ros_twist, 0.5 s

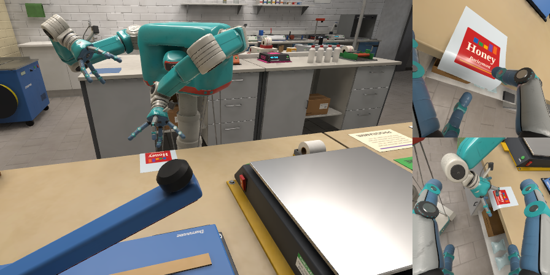R 445 -48 1130, -22 75 -63, 95 1 -32, 126, tips 0 -73 123, 72 0 123, 0 72 123, -72 0 123. L 453 173 905, 69 40 -60, 55 25 79, 44, tips 0 28 123, 96 0 108, 0 -29 124, -96 0 108. Camera 1039 723 1297, -78 -46 -44, -51 86 0

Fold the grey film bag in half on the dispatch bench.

right_twist: {linear: {x: 0.000, y: 0.000, z: 0.000}, angular: {x: 0.00, y: 0.00, z: 0.00}}
right_gripper: {position: 0.126}
right_thumb: {thumb_x: 0.000, thumb_y: 0.000, thumb_z: 0.000}
right_index: {index_x: 0.000, index_y: 0.000, index_z: 0.000}
right_middle: {middle_x: 0.000, middle_y: 0.000, middle_z: 0.000}
right_ring: {ring_x: 0.000, ring_y: 0.000, ring_z: 0.000}
left_twist: {linear: {x: 0.096, y: 0.077, z: 0.036}, angular: {x: -0.26, y: 0.43, z: 0.00}}
left_gripper: {position: 0.044}
left_thumb: {thumb_x: 0.000, thumb_y: 0.000, thumb_z: 0.000}
left_index: {index_x: 0.000, index_y: 0.000, index_z: 0.000}
left_middle: {middle_x: 0.000, middle_y: 0.000, middle_z: 0.000}
left_ring: {ring_x: 0.000, ring_y: 0.000, ring_z: 0.000}
